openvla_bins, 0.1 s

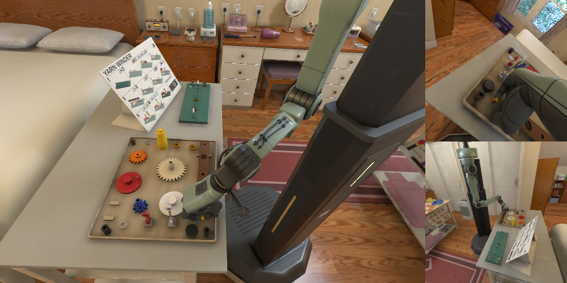R -31 238 633, 9 70 71, -99 10 2, 0, tips 22 43 128, 25 65 131, 8 52 81, -13 49 72. Base. Camera 630, 5 -71 -70

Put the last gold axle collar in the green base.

128 126 126 128 128 128 1 128 128 128 128 128 128 128 128 128 128 128 128 128 128 128
